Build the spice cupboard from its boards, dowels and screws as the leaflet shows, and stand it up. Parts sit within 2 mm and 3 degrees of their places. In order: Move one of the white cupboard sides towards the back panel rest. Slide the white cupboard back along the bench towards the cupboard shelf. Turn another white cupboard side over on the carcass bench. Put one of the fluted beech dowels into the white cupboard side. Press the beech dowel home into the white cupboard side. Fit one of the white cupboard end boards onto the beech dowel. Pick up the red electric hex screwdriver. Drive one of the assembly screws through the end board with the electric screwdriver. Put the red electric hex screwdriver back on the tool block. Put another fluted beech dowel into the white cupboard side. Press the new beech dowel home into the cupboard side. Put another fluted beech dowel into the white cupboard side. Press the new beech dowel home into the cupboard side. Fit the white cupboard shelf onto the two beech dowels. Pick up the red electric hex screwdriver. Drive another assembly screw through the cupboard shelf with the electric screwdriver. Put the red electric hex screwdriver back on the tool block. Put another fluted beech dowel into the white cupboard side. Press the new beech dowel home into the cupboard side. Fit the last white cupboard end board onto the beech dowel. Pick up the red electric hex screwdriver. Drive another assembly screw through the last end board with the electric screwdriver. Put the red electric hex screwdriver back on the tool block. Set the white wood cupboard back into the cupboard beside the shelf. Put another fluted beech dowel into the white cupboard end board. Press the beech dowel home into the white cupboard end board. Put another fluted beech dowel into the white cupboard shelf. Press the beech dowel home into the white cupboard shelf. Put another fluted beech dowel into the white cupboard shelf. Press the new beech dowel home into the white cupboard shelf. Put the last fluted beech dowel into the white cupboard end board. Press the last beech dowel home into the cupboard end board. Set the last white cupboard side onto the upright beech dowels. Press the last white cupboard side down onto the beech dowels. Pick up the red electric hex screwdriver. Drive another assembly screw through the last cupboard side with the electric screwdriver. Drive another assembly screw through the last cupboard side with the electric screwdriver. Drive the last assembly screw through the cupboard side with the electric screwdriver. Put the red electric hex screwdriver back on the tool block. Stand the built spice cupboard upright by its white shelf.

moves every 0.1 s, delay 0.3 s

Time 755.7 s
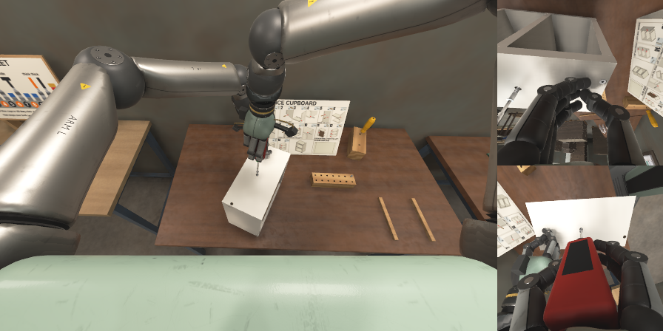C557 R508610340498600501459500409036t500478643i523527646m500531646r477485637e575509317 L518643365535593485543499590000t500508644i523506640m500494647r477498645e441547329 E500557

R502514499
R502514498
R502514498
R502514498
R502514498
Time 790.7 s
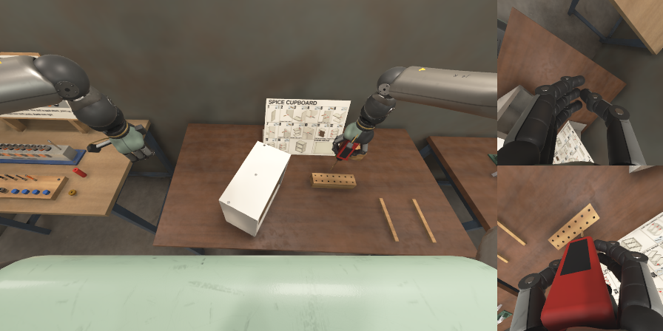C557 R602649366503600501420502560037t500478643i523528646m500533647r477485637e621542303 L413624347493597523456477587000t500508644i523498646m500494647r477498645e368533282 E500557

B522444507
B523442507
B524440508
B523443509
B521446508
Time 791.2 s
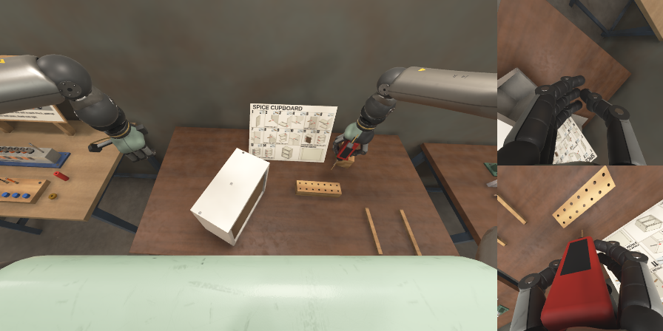C558 R601650366503600500420502560037t500478643i523528646m500533647r477485637e617542301 L413624347492597522456476587000t500508644i523498646m500494647r477498645e364533281 E500557

B519451507
B516459505
B512469504
B508480503
B504490501
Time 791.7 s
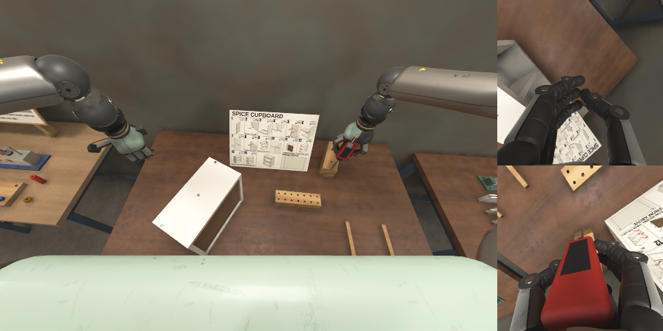C558 R600650366503600500420502560037t500478643i523528646m500533647r477485637e617542301 L412624347492597522456476587000t500508644i523498646m500494647r477498645e364533281 E500557

hold
hold
hold
Ri500474491
hold
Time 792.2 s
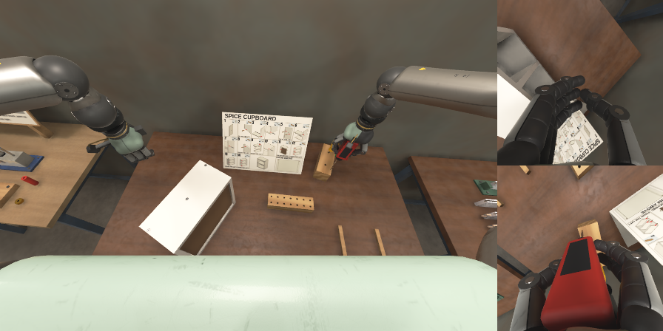C558 R600649365503600501420502560037t500478643i523528646m500533647r477485637e620542303 L412624347492597522456476587000t500508644i523498646m500494647r477498645e367533281 E500557

hold
hold
hold
hold
R500501506
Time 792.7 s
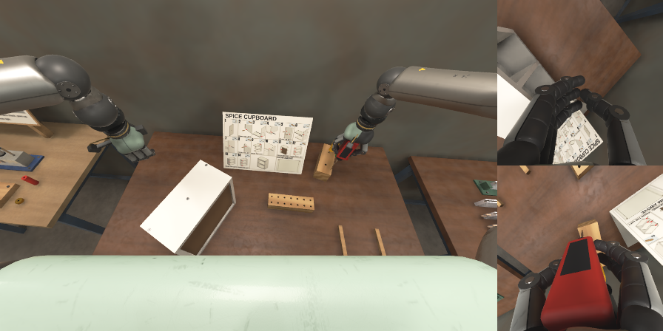C558 R601650366503600500420502560037t500478643i523528646m500533647r477485637e620542303 L413624347492597522456476587000t500508644i523498646m500494647r477498645e367533282 E500557

R501505515
R502508522
R502508525501500500500
R501506521
R500503513
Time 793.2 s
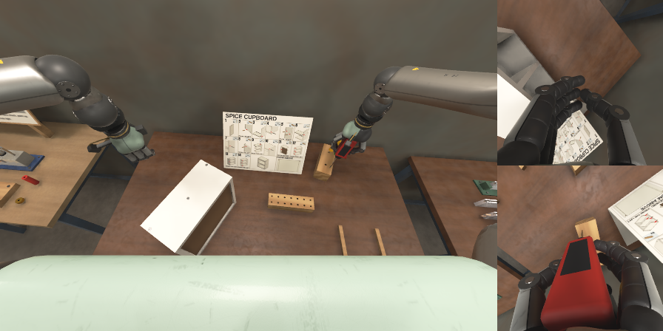C557 R601651371503600500420502560037t500478643i523528646m500533647r477485637e618544306 L413624347492597523456476587000t500508644i523498646m500494647r477498645e368533282 E500557

R500500505
hold
hold
hold
hold
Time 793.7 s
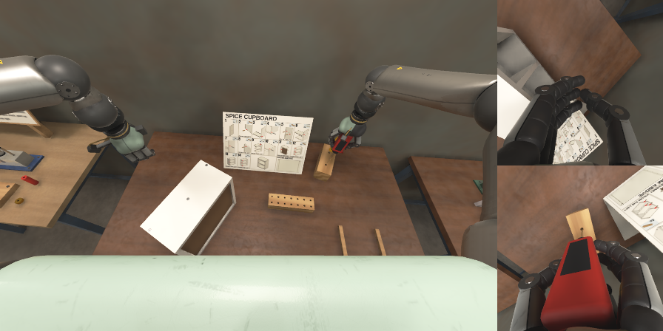C558 R602655379503600501420502560037t500478643i523528646m500533647r477485637e610547312 L413624347492597522456476587000t500508644i523498646m500494647r477498645e368533281 E500557

hold
R500498498
R501498498
hold
hold
hold
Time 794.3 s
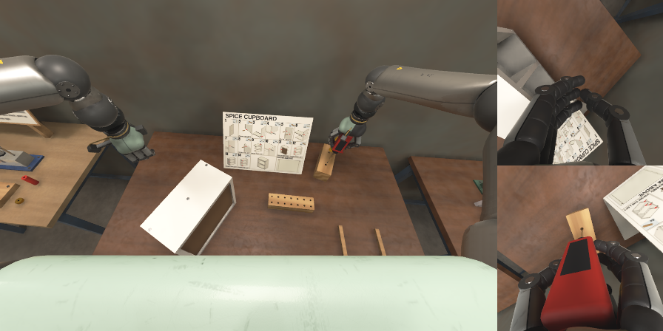C558 R602655379503600501420502560037t500478643i523528646m500533647r477485637e610547312 L413624347492597522456476587000t500508644i523498646m500494647r477498645e368533282 E500557

R500504499500499499500
R500509500
R500510499500499499500
R500508499e495511502
R500507498
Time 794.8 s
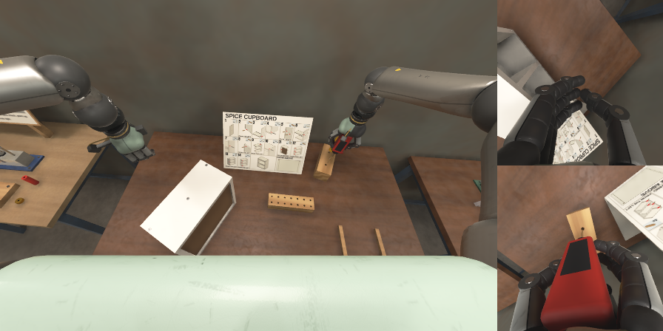C558 R602657379504600501420502559037t500478643i523528646m500533647r477485637e610548312 L413624347492597522456476587000t500508644i523498646m500494647r477498645e368533282 E500557

R501506498
R500504499 Lt500499499
R499504499
hold
Lt500498499
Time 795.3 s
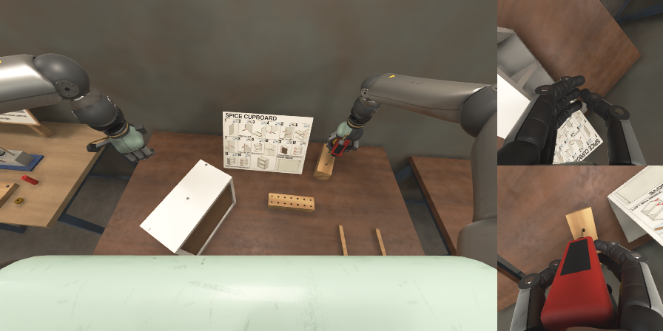C558 R602661379504600501419503559037t500478643i523528646m500533647r477485637e609552313 L413623347492597522456476587000t500508644i523498646m500494647r477498645e368533282 E500557

hold
hold
hold
hold
R500496497
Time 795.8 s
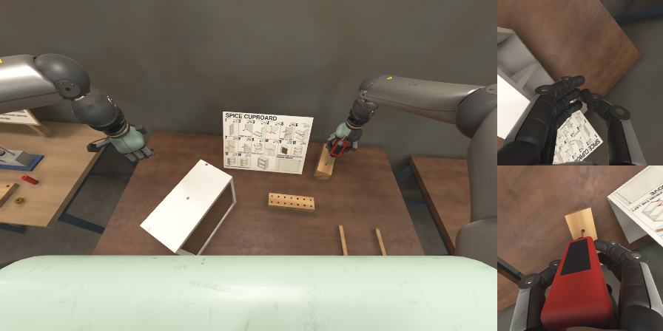C558 R602662379504600501419503559037t500478643i523528646m500533647r477485637e608553313 L413623347492597522456476587000t500509644i523498646m500494647r477498645e368533282 E500557

R500496497
Lt500497499
hold
hold
R500505498
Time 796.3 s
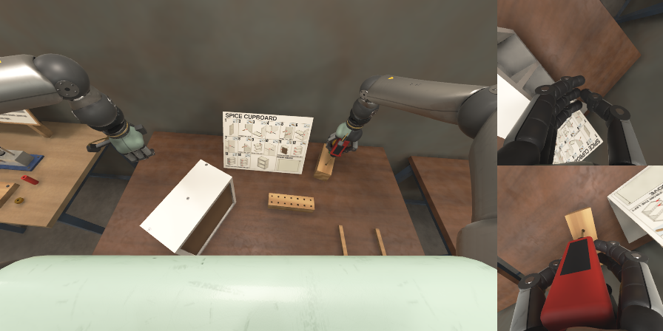C558 R602662379504600501419503559037t500478643i523528646m500533647r477485637e609553313 L413623347492597523456476587000t500509644i523498646m500494647r477498645e368533282 E500557

R500511498
R500515498
R501515498
R501516498
R501522497
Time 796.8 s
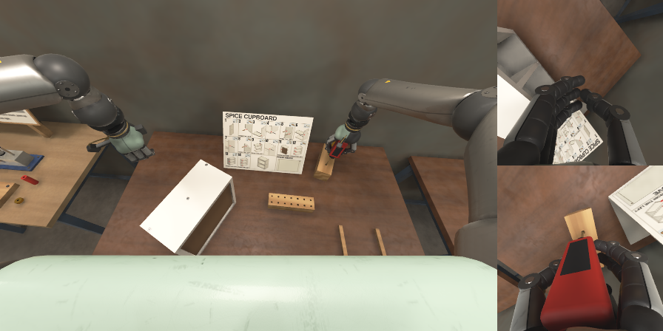C558 R602666379504600501419503559037t500479643i523528646m500533647r477485637e608555313 L413623347492597522456476587000t500508644i523498646m500494647r477498645e368533282 E500557

R502523498i500475493m500470491r500499500
R501512499
R501504497
hold
hold
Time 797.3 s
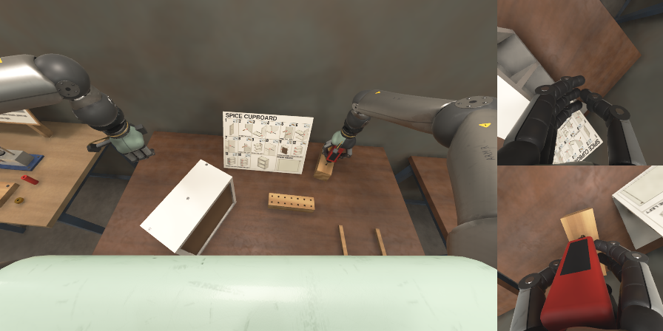C558 R602675379504600501419502559037t500479643i523528646m500533647r477485637e604561314 L413623347492597522456476587000t500508644i523498646m500494647r477498645e368533281 E500557

hold
R501499499t500527487i500480495m500477494
Rt500510497i500493499m500492499
Rt500499500i500500501m500500501r500501500
Ri500501500m500501500
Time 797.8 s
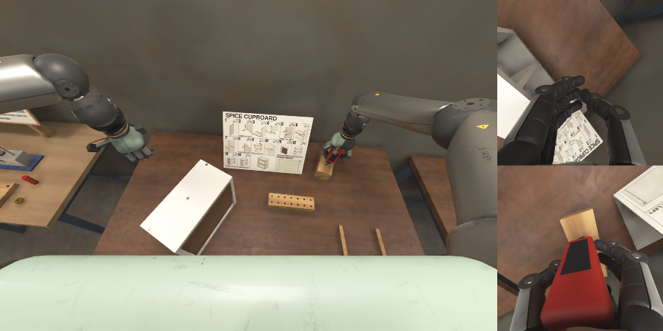C558 R602676379504600502419502559037t500479643i523528646m500533647r477485637e605562315 L413623347492597523456476587000t500508644i523498646m500494647r477498645e368533282 E500557

R500498498t500500499r500502500
Rt500500499i500500499m500500499
Rt500498500i500502500m500502500r500504501
Rt500492500i500506499m500506499r500513504
Rt500487501i500511500m500509499r500523507
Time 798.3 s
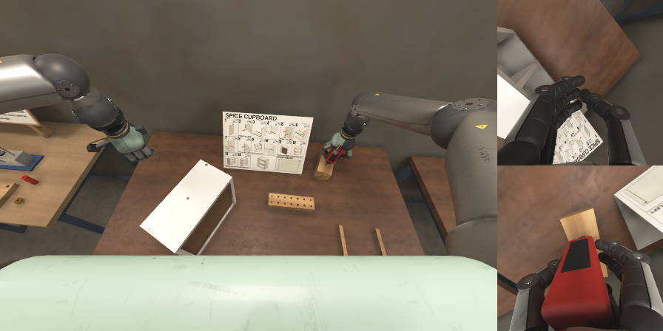C558 R603676379504600501419503559042t500476643i523531647m500535648r477486637e604562315 L413623347492597522456476587000t500508644i523498646m500494647r477498645e368533282 E500557

Rt500485501i500512500m500510499r500527507
Rt500487502i500510501m500509500r500528506
Rt500492501i500505500m500504500r500527504
Rt500497501i500501500m500501500r500524502
Rt500499500i500499500m500498500r500518501
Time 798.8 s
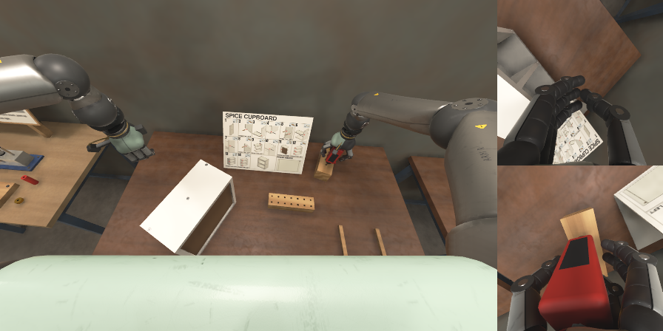C558 R603676379504600501419503559063t500464644i523541646m500545647r477509644e604562315 L413623347492597522456476587000t500508644i523498646m500494647r477498645e368533282 E500557

Ri500498500m500498500r500511500
Ri500497500m500497500
Ri500497500m500497500
Ri500497500m500497500
Rm500497500
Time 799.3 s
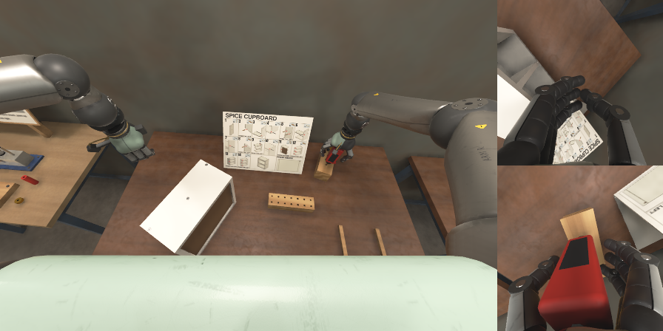C558 R603676379504600501419503559069t500459645i523543647m500546647r477538647e604562315 L413623347492597522456476587000t500508644i523498646m500494647r477498645e368533282 E500557

Ri500498500m500497500
Rm500496500
R500500499
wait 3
R500489499 Lt500499500i500497501m500501499r500497501
R500478498 Lt500508501i500488502m500492500r500488502
R500465498 Lt500518501i500478501m500484499r500478501
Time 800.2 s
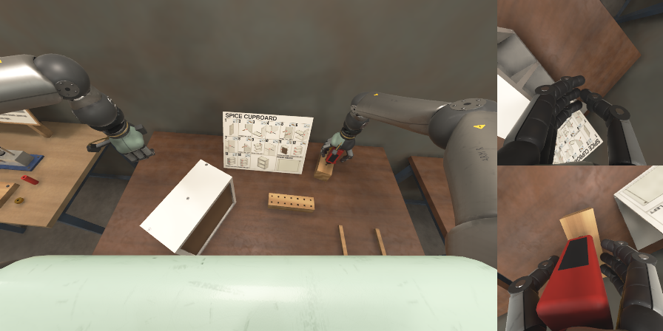C558 R602676379504600501419503559063t500459645i523540647m500540647r477539647e604562315 L413623347492597522456476587000t500508644i523498646m500494647r477498645e368533282 E500557

R500458498 Lt500520500i500478500m500479499r500478500
R500453498e507471498 Lt500516500i500484500r500483500
R499454497500498500500 Li500491500
R496460491501489499500 Lm500496500
R494470484501478499500
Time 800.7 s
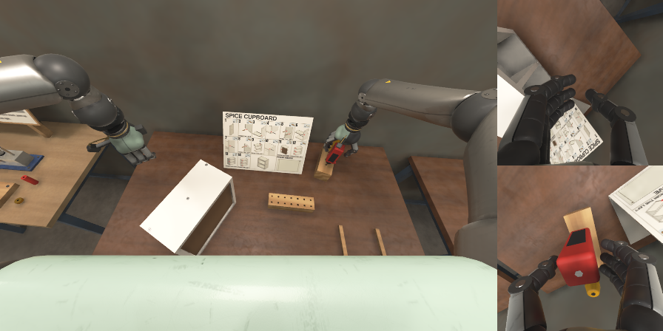C558 R602663379504600502419503559063t500459645i523540647m500540647r477539647e609554313 L413623347492597522456476587021t500521645i523481647m500482647r477481647e368533282 E500557

R493477481502472498500
R493483480502470497500
R492485479502468497500
R491485479502468496500
R491485479502469496500
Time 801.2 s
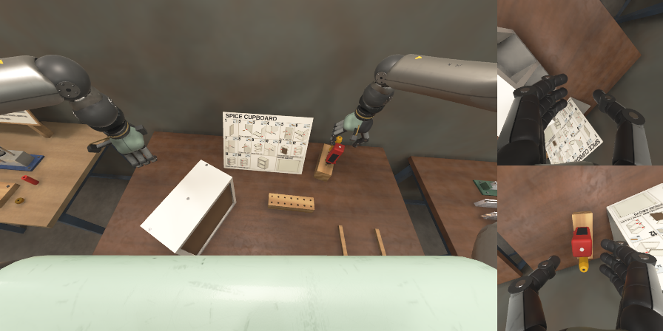C558 R600644374505600506406503534063t500459645i523540647m500540647r477539647e618540305 L413624347492597522456476587040t500530645i523472647m500472646r477472647e368533282 E500557

R491484479502468495500e513495484
R492484479502469495500e512494484
R492484479502469494500e510492485
R492485479501469494500
R491485479501469493500
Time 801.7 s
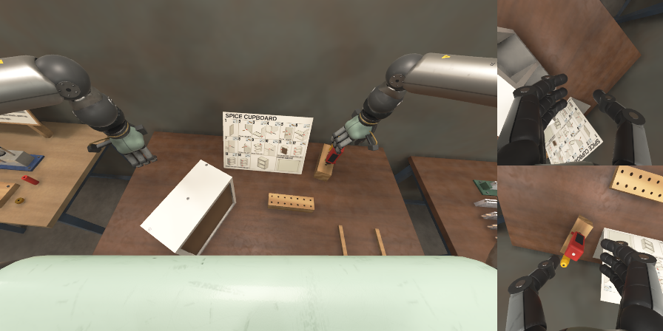C558 R595636363507599513404510475063t500459645i523540647m500540647r477539647e626535296 L413624347492597522456476587040t500530645i523472647m500472646r477472647e368533282 E500557

R492486479501470493500
R492486481501472493500
R494489485501479494500
R496492489501485496500
R498496494500492498500
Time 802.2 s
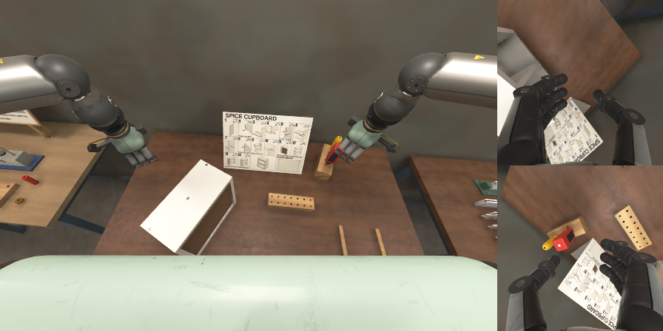C558 R591628353508597521436521426063t500459645i523540647m500540647r477539647e632532287 L413624347492597522456476587040t500530645i523472647m500472646r477472647e368533282 E500557

hold
hold
hold
hold
hold
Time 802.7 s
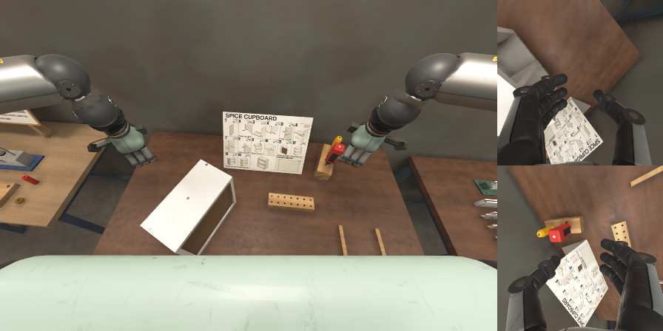C557 R589624348509597524458526413063t500459645i523540647m500540647r477539647e634531284 L413624347492597522456476587040t500530645i523472647m500472646r477472647e368533282 E500557

L501499498
L501499499
hold
hold
hold
B499501499
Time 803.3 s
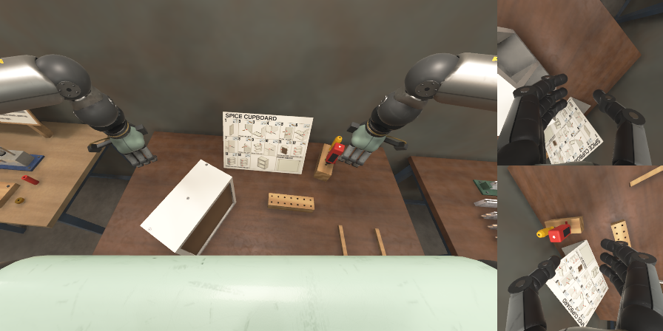C557 R589624348509597524457525413063t500459645i523540647m500540647r477539647e634531284 L413624347492597523456476587040t500530645i523472647m500472646r477472647e368533283 E500557

B496505495
B492510490
B488515485
B484521480
B480526475
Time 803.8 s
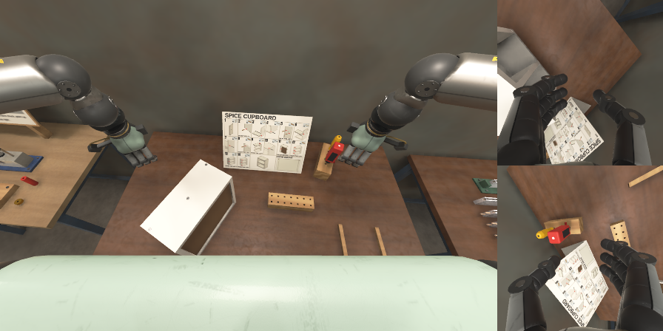C558 R589625348509597524457525413063t500459645i523540647m500540647r477539647e633531284 L413624347492597522456476587040t500530645i523472647m500472646r477472647e367533282 E500557

B477531470
B474535466
B470540461
B468544458
B466547454
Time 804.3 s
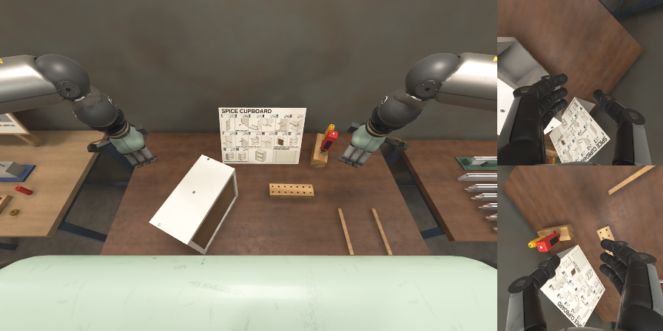C558 R589624348509597524457525413063t500459645i523540647m500540647r477539647e634531287 L413623347492597523456476587040t500530645i523472647m500472646r477472647e368533282 E500557

B464550452
B461553449
B460555447
B459557446
B459558445
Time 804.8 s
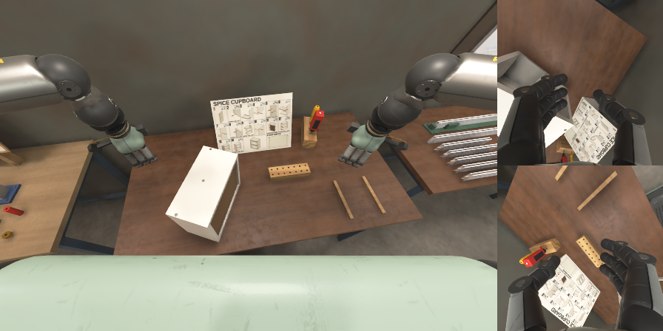C558 R589624348509597524457525413063t500459645i523540647m500540647r477539647e635531289 L413623347492597522456476587040t500530645i523472647m500472646r477472647e369533282 E500557

B458559443
B459558444
B459558445
B458558445
B460555447
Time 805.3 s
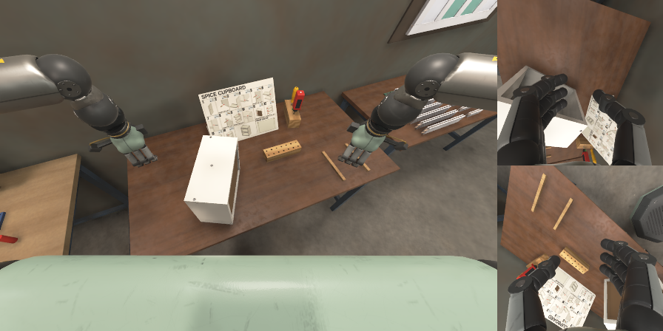C557 R589624348509597524457525413063t500459645i523540647m500540647r477539647e635531290 L413624348492597523456476587040t500530645i523472647m500472646r477472647e370533283 E500557

B462553449
B463551451
B465548454
R500500500 B467544457
B471540461
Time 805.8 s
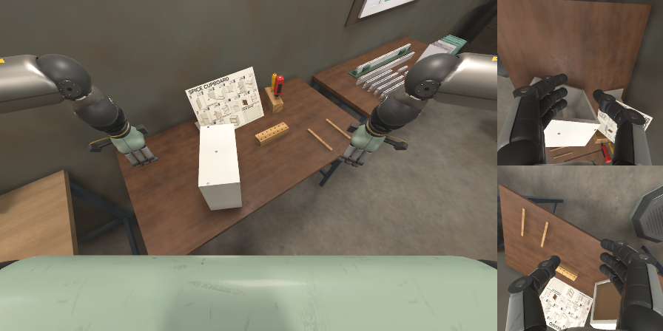C557 R589624349509597524457525413063t500459645i523540647m500540647r477539647e635531289 L413624348492597523456476587040t500530645i523472647m500472646r477472647e370533283 E500557

B473536465
B476532469
B479527473
B484522478
B487517484
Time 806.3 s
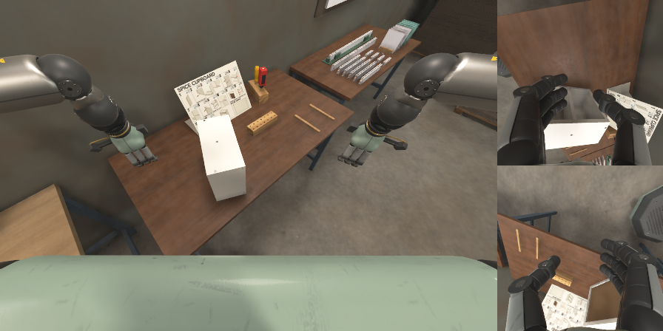C557 R589624349509597524457525413063t500459645i523540647m500540647r477539647e635531288 L413624348492597522456476587040t500530645i523472647m500472646r477472647e370533283 E500557

B491511489
B496505494
hold
hold
hold
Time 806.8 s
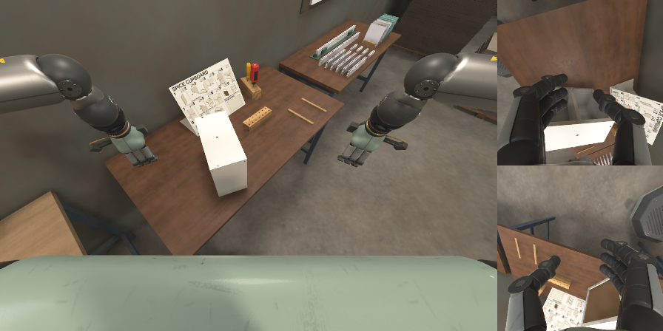C557 R589624349509597524457526413063t500459645i523540647m500540647r477539647e634531285 L413624348492597523456476587040t500530645i523472647m500472646r477472647e369533283 E500557

hold
hold
hold
hold
hold
